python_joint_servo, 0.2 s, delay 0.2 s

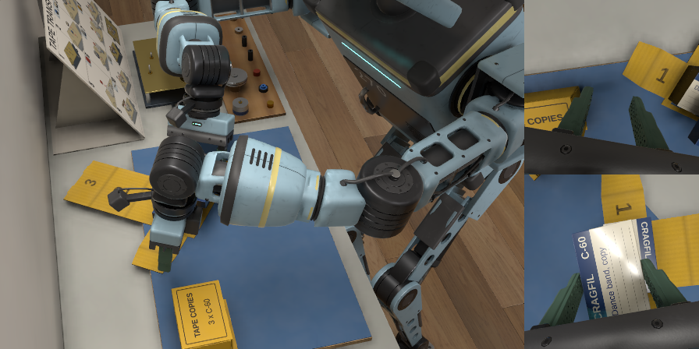R joints 117 28 -77 106 -104 83 37, 537 -40 97, 30 26 -92, 65 -76 -1, 70. L joints 124 13 -80 55 -92 91 1, 671 92 103, 10 -12 -99, -66 -75 2, 45. Torso joints 354. Base. Camera 969 807 1046, -40 -58 -71, -83 56 0
right.servo_j([2.047, 0.488, -1.339, 1.848, -1.809, 1.447, 0.643])
right.gripper.move(0.070)
left.servo_j([2.158, 0.226, -1.404, 0.958, -1.612, 1.583, 0.011])
left.gripper.move(0.045)
torso.move(0.354)
base.move(0.000, 0.000, 0.000)

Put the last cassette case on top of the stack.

right.servo_j([2.037, 0.474, -1.343, 1.762, -1.837, 1.431, 0.643])
right.gripper.move(0.065)
left.servo_j([2.159, 0.183, -1.389, 0.845, -1.565, 1.633, -0.258])
